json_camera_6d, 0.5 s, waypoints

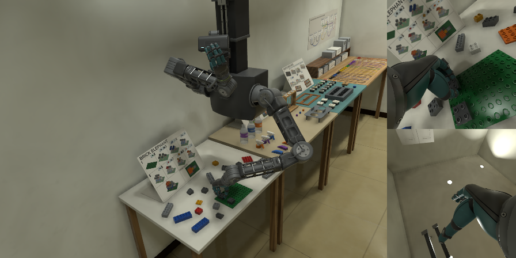R 63 -338 1250, -47 -86 -21, 7 19 -98, 96, tips 15 -12 123, 21 106 124, 4 106 125, -13 107 122. L 158 369 1649, 11 89 44, 71 24 -66, 26, tips 15 -25 124, 24 -65 125, 6 -65 125, -10 -43 56. Base. Camera 1862, -11 -89 -44
{"right": {"position": [0.063, -0.338, 1.250], "rotation": [-0.880, 0.474, 0.026, 0.075, 0.193, -0.978], "gripper": 0.096, "thumb": [0.015, -0.012, 0.123], "index": [0.021, 0.106, 0.124], "middle": [0.004, 0.106, 0.125], "ring": [-0.013, 0.107, 0.122]}, "left": {"position": [0.158, 0.369, 1.649], "rotation": [0.693, -0.391, 0.605, 0.712, 0.237, -0.661], "gripper": 0.026, "thumb": [0.015, -0.025, 0.124], "index": [0.024, -0.065, 0.125], "middle": [0.006, -0.065, 0.125], "ring": [-0.010, -0.043, 0.056]}, "base": [0.000, 0.000, 0.000]}

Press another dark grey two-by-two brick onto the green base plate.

{"right": {"position": [0.063, -0.339, 1.250], "rotation": [-0.880, 0.474, 0.027, 0.075, 0.194, -0.978], "gripper": 0.096, "thumb": [0.015, -0.012, 0.123], "index": [0.021, 0.106, 0.124], "middle": [0.004, 0.106, 0.125], "ring": [-0.013, 0.107, 0.122]}, "left": {"position": [0.160, 0.367, 1.648], "rotation": [0.692, -0.394, 0.605, 0.712, 0.235, -0.661], "gripper": 0.024, "thumb": [0.015, -0.023, 0.124], "index": [0.024, -0.066, 0.125], "middle": [0.006, -0.066, 0.125], "ring": [-0.010, -0.043, 0.056]}, "base": [0.000, 0.000, 0.000]}
